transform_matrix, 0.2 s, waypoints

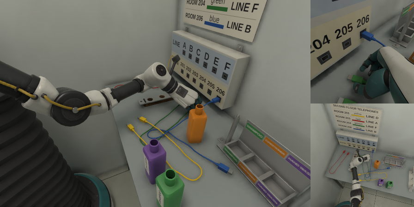R 594 -490 34, 57 -8 -82, -14 -99 0, 17, tips 15 24 124, 15 69 125, 6 44 74, -10 40 66, -22 39 60. Base. Camera 54 -666 442, 65 46 -60, 56 -83 -2
matrix: 0.812 -0.137 0.567 0.594 -0.111 -0.991 -0.080 -0.490 0.572 0.002 -0.820 0.034; gripper: 0.017; thumb: 0.015 0.024 0.124; index: 0.015 0.069 0.125; middle: 0.006 0.044 0.074; ring: -0.010 0.040 0.066; little: -0.022 0.039 0.060
base: 0.000 0.000 0.000

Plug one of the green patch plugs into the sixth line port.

matrix: 0.811 -0.138 0.568 0.595 -0.111 -0.990 -0.082 -0.492 0.574 0.003 -0.819 0.031; thumb: 0.014 0.024 0.124; middle: 0.006 0.043 0.074; little: -0.021 0.039 0.060
